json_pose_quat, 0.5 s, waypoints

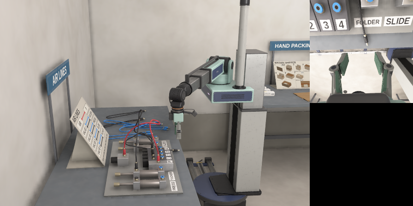R 420 594 928, -1 0 -100, 1 -100 0, 60. Base. Camera 632 2211 1591, -5 -96 -28, -100 6 -1
{"arm": {"position": [0.420, 0.594, 0.928], "rotation": [0.001, -1.000, -0.003, 0.007], "gripper": 0.060}, "base": [0.000, 0.000, 0.000]}

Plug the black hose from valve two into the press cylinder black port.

{"arm": {"position": [0.423, 0.584, 0.906], "rotation": [-0.002, -0.995, -0.040, 0.092], "gripper": 0.022}}
